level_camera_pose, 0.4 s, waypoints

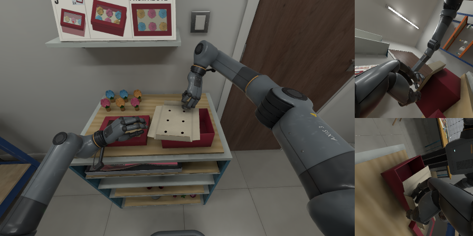R 38 391 497, -50 85 17, 9 25 -96, 29, tips 17 24 124, 26 70 123, 6 68 125, -13 40 65. L -141 411 350, 79 39 47, -44 90 -1, 26, tips 17 -25 123, 25 -68 125, 6 -68 124, -13 -40 67. Base. Head -2 45. Camera 523, 0 71 71, 100 0 0
R509598374450585517509525404029t500500500i500500500m500500500r500500500 L465603338579539547456590499026t500500500i500500500m500500500r500500500 B500500500 E500500

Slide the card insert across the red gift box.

R509596374450585518509525404032i501508502 Lm500501500 E502500
